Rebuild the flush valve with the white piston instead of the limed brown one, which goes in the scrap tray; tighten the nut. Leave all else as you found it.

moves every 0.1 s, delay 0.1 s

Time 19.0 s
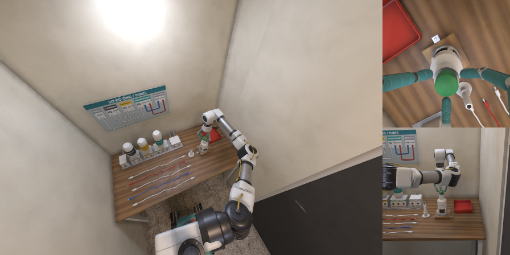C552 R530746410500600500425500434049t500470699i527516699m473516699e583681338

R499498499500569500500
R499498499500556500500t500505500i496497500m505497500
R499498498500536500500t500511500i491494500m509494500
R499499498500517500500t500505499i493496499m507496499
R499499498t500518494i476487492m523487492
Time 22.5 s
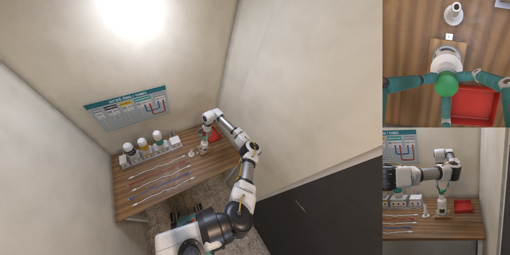C552 R531745410500600500489500599028t500480698i518510698m482510698e585673339

R500498499500497500500i501501500m499500500
R500498499500531500500t500499500m499501500
R499499499500555500500t500499500i501500500m499501500
R499499499500566500500t500498500i501502500m497501500
R499498499500568500500t500493500i504504500m494503500
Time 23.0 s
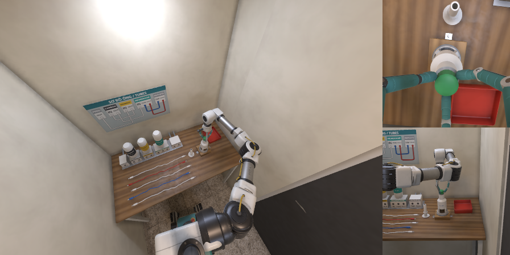C552 R531745410500600500521500598035t500476698i521512699m479512699e585673339

R499498498500569500500t500492501i505504500m494503500
R499498498500569500500t500495501m496503500
R499499498500569500500
R499499498500569500500
R499499498500570500500
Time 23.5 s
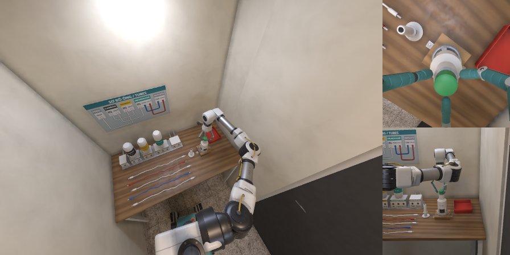C552 R531745410500600499595500531048t500469699i526516699m473515699e585674339

R499498498500570500500
R499498498500569500500
R499499499500569499500
R499499499500569499500
R499499499500569499500
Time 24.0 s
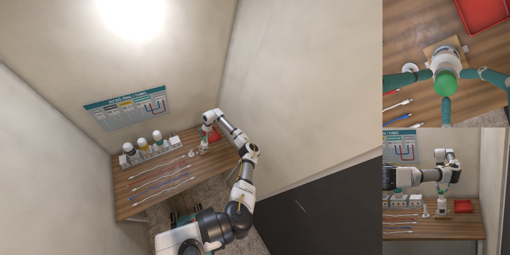C552 R531745410500600500574500433049t500469699i526516699m473515699e584676339

R499499498500569500500
R498498498501569500500
R499498498500569500500
R499498498500569500500
R499499499500570500500
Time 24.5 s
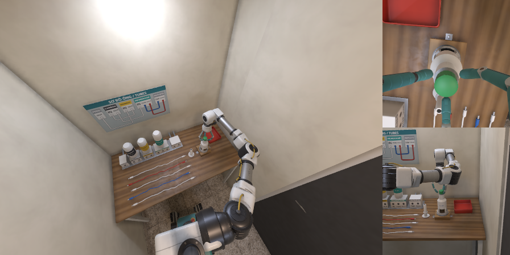C552 R531745410500600500490500401049t500469699i526516699m473515699e584677338

R499499498500570500500
R499498499500569500500e497509499
R499498499500569500500
R499499498500569500500
R500499498500556500500t500505500i496497500m505497500
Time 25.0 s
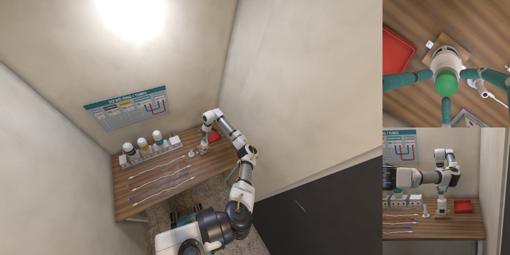C552 R530745410500600500405500469049t500469699i526516699m473515699e583681338

R499498498500536500500t500511500i491494500m509495500
R499498499500517500500t500506499i493496499m508496499
Rt500519494i476486492m524486491
Rt500508498i491495497m509494497
Rt500523493i472484489m527484489
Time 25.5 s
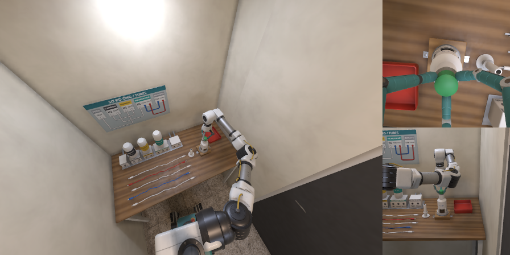C552 R530745410500600500400500501031t500478698i520511699m481511698e583682338

Rt500537485i455474476m543475477
Rt500540482i451472472m548472473
R499498498500485500500i452471472
R499498498500463500500t500538483
R499498498500444500500t500538484m548472473
R499497498500434500500
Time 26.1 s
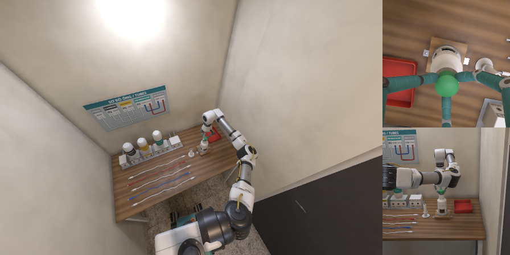C552 R530745410500600500403500476029t500480697i518511698m482511698e583681338

R499497498500431500500
R499497498501430499500
R499498498501431500500
R499498498501431500500
R499498498500431500500
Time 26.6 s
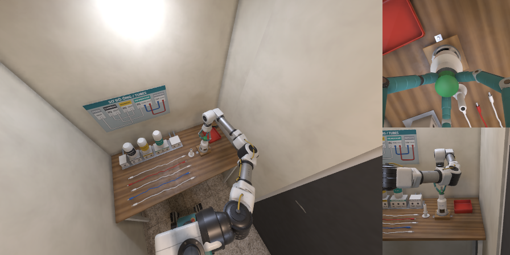C552 R530745410500600500471500404029t500480697i518511698m482511698e584678338

R499497498500430500500
R499498498501430500500
R500498498501430500500
R500497498501431500500
R500497498500431500500
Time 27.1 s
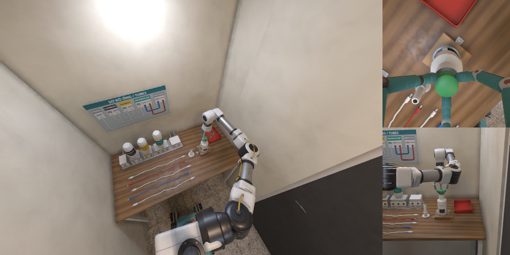C552 R530745410500600500569500427029t500480698i518511698m482511698e584676338

R500498498500431500500
R500498498501431500500
R500497498501430500500
R500497499500430500500
R500498499500430500500i453470472
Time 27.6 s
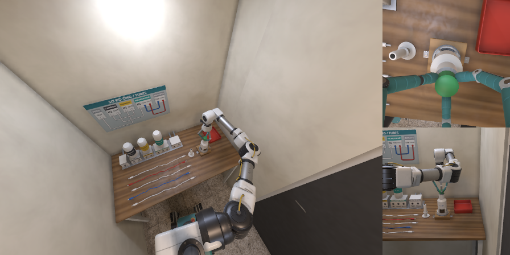C552 R530745410500600500597500523029t500480697i518511698m482511698e585674339

R500498499500431500500
R500498499500431500500
R500497499500431500500
R500497499500431500500
R500498499500431500500t500536485i454472474m545473475
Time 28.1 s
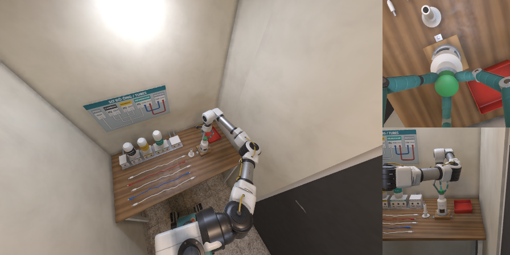C552 R531745410501600500529500596028t500480698i519510698m483511698e585672339

R499498499500444500500t500518494i476486490m523486491
R499498499500464500500t500499500i499500500m499500500
R499498499500497500500i500501500
R499498499500531500500t500499500i501501500m499501500
R499498499500555500500t500499500i501501500m499501500
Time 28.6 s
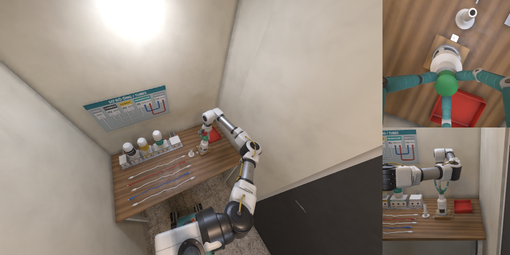C552 R531745410500600500475500597033t500477698i521511699m481512699e585672339

R499499498500565500500t500498500i502501500m497501500
R499499498500568500500t500494500i505503500m494503500
R499499498500569500500t500492501m494503501
R499498499500569500500t500495501i504503501
R499498499500569500500
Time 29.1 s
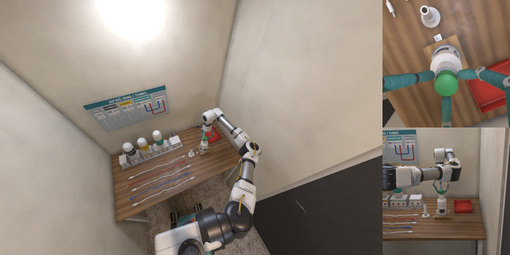C552 R531745410500600500567500575046t500470699i526514699m475515699e585673339

R499498499500569500500m499500500
R499499498500570500500
R499499498500570500500m499500500
R499499498500569500500
R499498498500569500500
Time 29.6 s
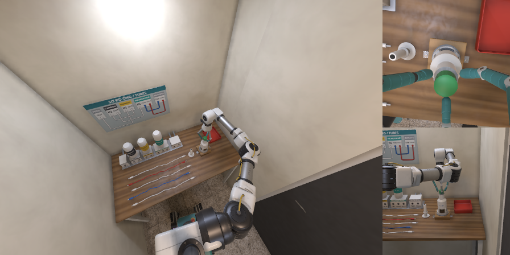C552 R531745410500600499598500479049t500469699i527516700m474515699e584675339

R499498498501569500500
R499498498500569500500
R500499498500569500500
R499499499500569500500
R499499499500569499500
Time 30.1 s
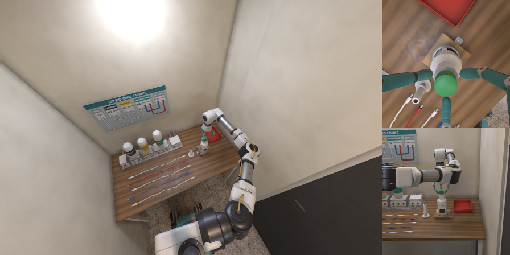C552 R531745410499600500532500405049t500469699i527516700m474515699e584677338

R499498499500570499500
R499498498500570500500
R499499498500569500500
R499499498500569500500e497509499
R499498499500569500500
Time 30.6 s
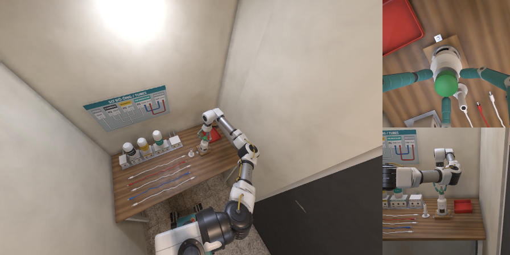C552 R531745410500600500442500419049t500469699i527516700m474515699e584678338

R499499499500569500500t500499501i499500500
R500499498500556500500t500505501i494497500m505497500
R499498498500536500500t500511500i490494500m509495500
R499498498500517500500t500507498i492495498m508495498
Rt500520494i475485491m525485491
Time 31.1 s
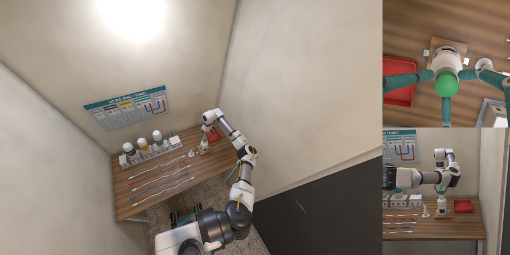C552 R530745410500600500400500497034t500477700i520512700m479512699e583681338

Rt500506499i492496498m507496498
Rt500520494i474486490m524486491
Rt500534486i457477478m541476479
Rt500540482i451472472m548472473
R499498499500486500500t500537484i452473473m546472474
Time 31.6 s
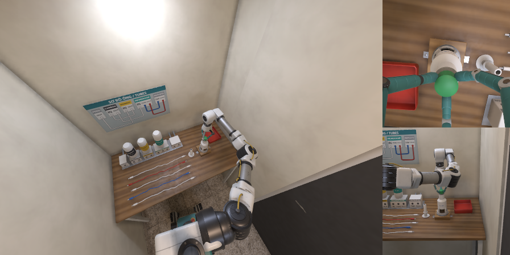C552 R531745410500600500400500500028t500480698i518510699m482511698e583681338

R499498499500463500500
R498498499500444500500t500535485
R499498499500434500500i454472473
R499497499501431500500
R499497498501431500500
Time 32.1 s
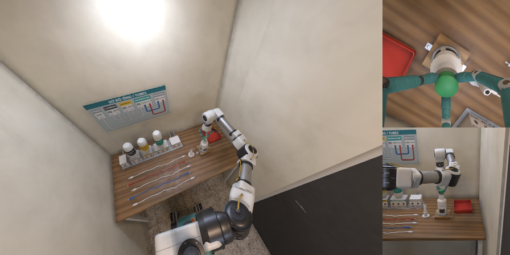C552 R530745410500600499421499439028t500481698i517511699m482510698e583679338

R499498498501431500500
R499498498500431500500
R498497498500430500500t500536485i455471474m548474474
R498497498501430500500i455471473m549474473
R499498498501430500500
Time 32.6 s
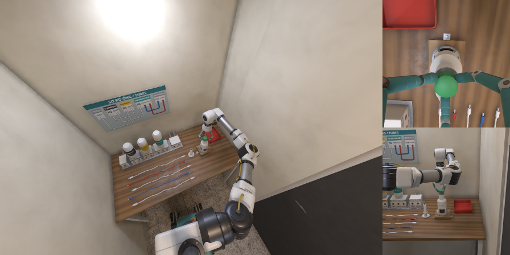C552 R531745410500600499502499400028t500480698i516511698m481510698e584677338

R499497498501431500500
R499497498500431500500
R499498498500431500500
R500498498501431500500
R500497498501431500500
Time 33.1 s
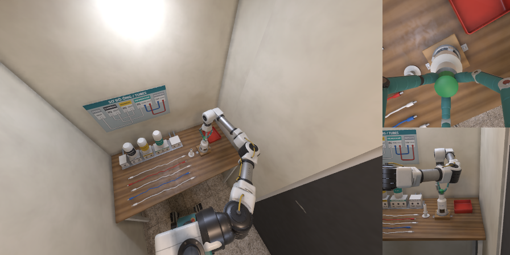C552 R530744410500600499592500461028t500480698i517511698m482510698e584675338

R500497498501430500500
R500498498500430500500m548475474
R500498498500431500500
R500498498500431500500
R500497499500431500500
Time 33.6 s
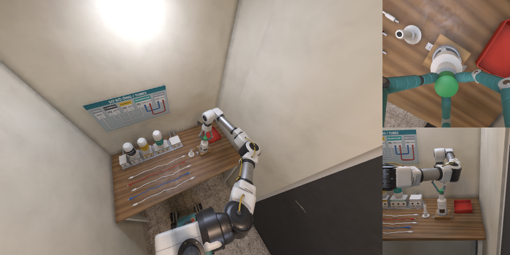C552 R530744410500600500585500552028t500480698i517511698m482511698e585673339

R500497499500431500500
R500497499500431500500
R500498499500431500500t500534486i456472475m546476475
R500498499500443500500t500517495i478486491m524488491
R500498499500464500500t500499500i500500501m500500501
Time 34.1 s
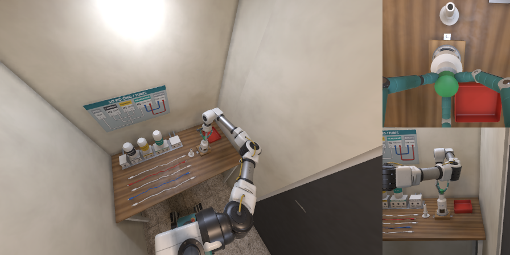C552 R531744410500600500498500600028t500480698i517511699m482511698e585672339

R500498499500497500500i501501500m499500500
R500498499500531500500t500499500i501501500m499501500
R500499499500554500500t500499499i501501499m499501499
R499499499500565500500t500498500i501502500m497501500
R499499499500567500500t500493500i505504499m494503500
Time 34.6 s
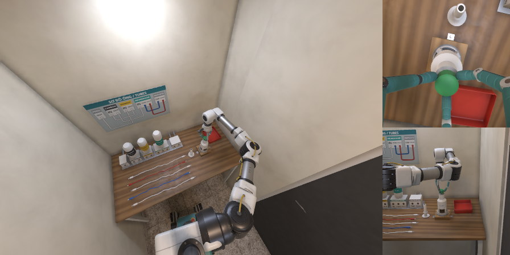C552 R531744410500600500510500599035t500476698i521512699m480512699e585672339

R498498498500568500500t500492501i506503500
R499498498500568500500t500494501
R499498498500569500500t500498501m498501501
R499498499500569500500
R499499498500568500500
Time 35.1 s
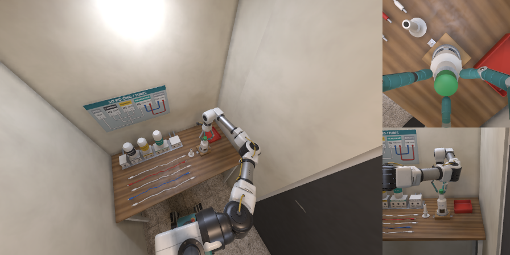C552 R531744410500600499586500552049t500469699i527516699m474515699e585673339

R499499498500568500500
R499499498500568499500
R499498498500569499500
R499498499500569500500
R499498499501568500500
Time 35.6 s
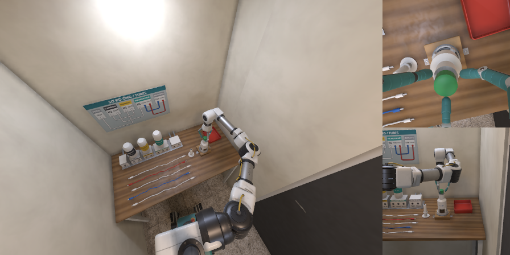C552 R531744410500600499583500444049t500469699i527516699m473515700e584675339

R499499499500568500500
R499499498500568500500
R499499498500568500500
R499498498500568499500
R499498498500569500500
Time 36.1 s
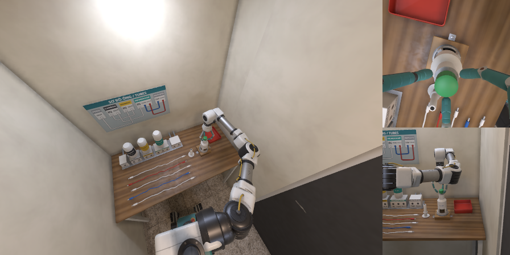C552 R531744410500600500495500400049t500469699i527516699m473515700e584677338

R499498499500569500500
R499499498500568500500e496509500
R499499499500568500500
R499499498500568500500
R499499498500569500500
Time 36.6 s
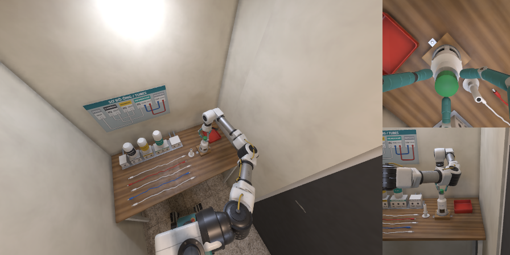C552 R530744410500600500417500444049t500469699i527516699m473515700e583680338

R500498499500568500500m501499499
R499498499500556500500t500506500i496497500m506497499
R499499499500535500500t500511500i491494500m509495500
R499499498500517500500t500505499i493496499m507496499
Rt500518494i476487492m524486492
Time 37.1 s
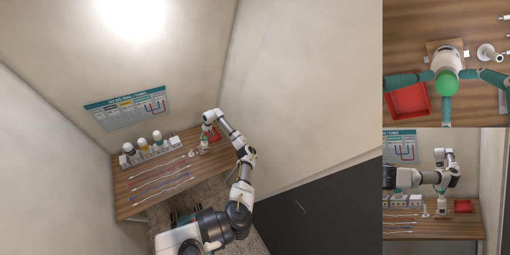C552 R531744410500600500405500532035t500477699i521512699m480512699e583682338

Rt500503499i497499499m503498499
Rt500518495i478488492m522487491
Rt500532488i460478481m540477480
Rt500540482i451472472m549471471
R499498498500485500500t500532487i459477479m541475478
R499497498500463500500t500526491i465480484m534478484
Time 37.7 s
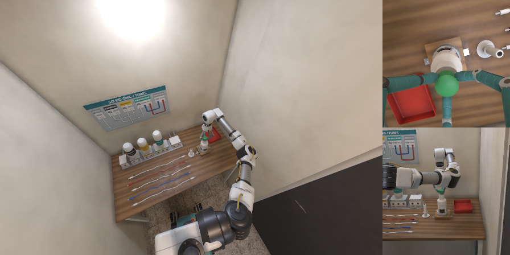C552 R531744410500600500406500534028t500481697i519511698m483511698e583682337

R499497499500444500500t500522493i469482487m530481486
R499497499500435500500t500520494i473483489m528484488
R499497499500433500500t500518494i476485490m526486489
R499497498501432500500t500517495i477485491m525487490
R499497498501432500500t500516495i478486491m524488491
